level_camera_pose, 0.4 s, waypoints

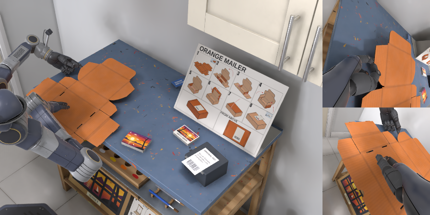R -457 1241 1255, 0 100 -1, 19 1 98, 29, tips 55 104 75, 27 144 97, 4 153 103, -18 145 97, -39 121 88. L -407 1207 1554, 56 17 -81, -64 -53 -55, 0, tips 33 -78 94, 28 -110 121, 6 -40 64, -10 -37 59, -22 -38 54. Base. Camera 2039, 0 68 74, 100 0 0
R386810564500600499519501598029t500500500i500500500m500500500r500500500l500500500 L398802638556517419436447445000t500500500i500500500m500500500r500500500l500500500 B500500500

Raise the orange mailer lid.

R392816577504598518519482596030m500501499l499502497 L398802639i500501500l500500501
